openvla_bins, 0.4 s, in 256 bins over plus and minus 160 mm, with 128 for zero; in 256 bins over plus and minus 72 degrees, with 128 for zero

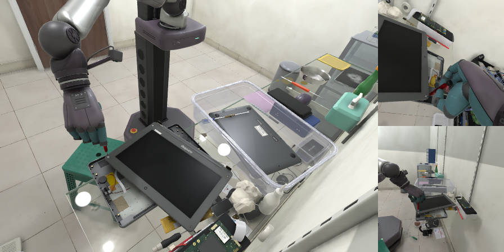R -216 36 513, -4 71 70, 44 64 -63, 1, tips 18 35 107, 19 55 108, 7 45 63, -11 44 56, -22 42 51. Camera 503, 12 -71 -70

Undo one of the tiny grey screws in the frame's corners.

128 127 130 122 170 170 0 128 128 128 128 128 128 128 128 128 128 128 128 128 128 128
